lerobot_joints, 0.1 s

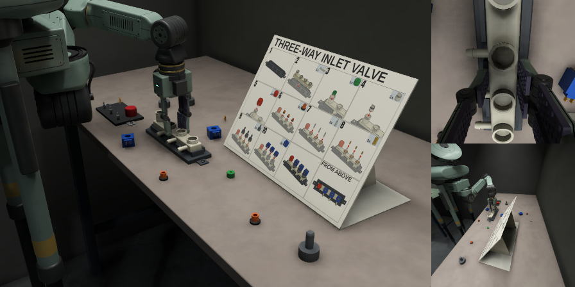R joints -78 110 73 143 64 84 -156, 501 3 901, 0 0 -100, 100 -1 0, 33. Torso joints 618. Base. Camera -29 -991 1391, 49 75 -44, 83 -56 -2
{"j1.pos": -78.1, "j2.pos": 110.5, "j3.pos": 72.8, "j4.pos": 142.9, "j5.pos": 64.3, "j6.pos": 83.7, "j7.pos": -156.0, "grip.pos": 28, "t1.pos": 618.3, "forward.pos": 0.0, "left.pos": 0.0, "turn_left.pos": 0.0}

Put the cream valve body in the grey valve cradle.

{"j1.pos": -78.0, "j2.pos": 110.3, "j3.pos": 73.9, "j4.pos": 143.3, "j5.pos": 65.2, "j6.pos": 83.0, "j7.pos": -156.2, "grip.pos": 19, "t1.pos": 618.3, "forward.pos": -0.1, "left.pos": 0.0, "turn_left.pos": 0.0}
